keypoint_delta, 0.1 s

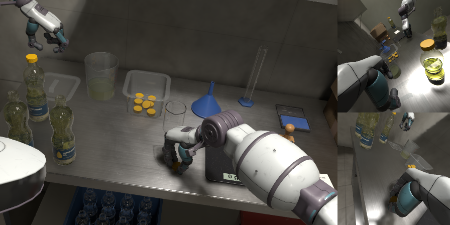R 120 793 758, -1 100 -1, -61 0 80, 21, tips 21 33 153, 30 72 154, 6 77 155. L -330 648 1091, 0 100 4, -100 0 8, 19, tips 24 -31 133, 25 -86 135, 9 -55 92. Camera 817, 8 62 78, 99 -13 0

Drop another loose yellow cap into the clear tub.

R495468512491500513509500489t501509499i500495499m500495498 L499500500496500500505500500t500500500i500500500m500500500
